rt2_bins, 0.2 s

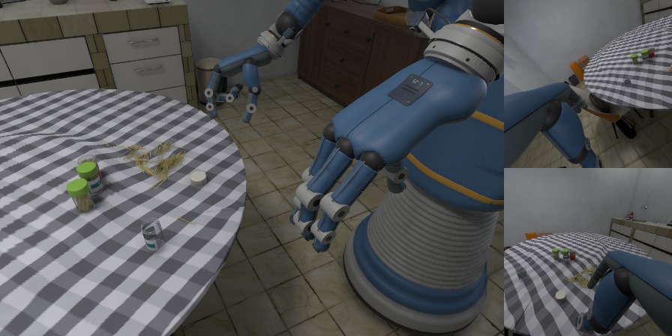R 754 -316 159, 32 36 -88, 83 -56 7, 48, tips 27 23 198, 27 123 200, 10 70 119, -19 64 106. L 774 242 280, 0 0 -100, -100 0 0, 154, tips 26 17 196, 37 -167 198, 7 -168 200, -22 -169 194. Camera 1079 508 625, -35 -71 -61, -90 44 0

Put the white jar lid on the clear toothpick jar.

0 148 139 106 144 120 108 194 128 132 128 128 124 128 128 128 126 128 128 127 128 128 128 128 128 128 0 128 128 128 128 128 128 128 128 128 128 128 128
